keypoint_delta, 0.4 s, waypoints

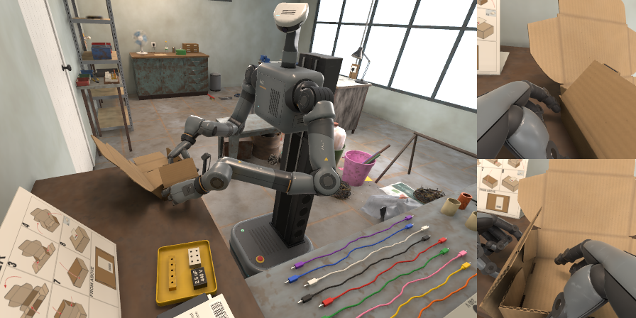R -211 561 846, 25 85 -47, -90 3 -44, 76, tips 15 -18 118, 29 105 124, 6 44 75, -13 40 67. L -205 572 725, -35 72 60, 85 -3 53, 46, tips 15 -4 123, 27 -89 124, 6 -44 75, -13 -40 67. Base. Camera 614, 2 49 87, 100 -4 0

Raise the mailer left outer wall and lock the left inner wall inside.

R501504499498498498507500502t502501501i500501500m500500501r500500500 L493499522495507491506502500t501495501i500505501m500500500r500500500 B500500500
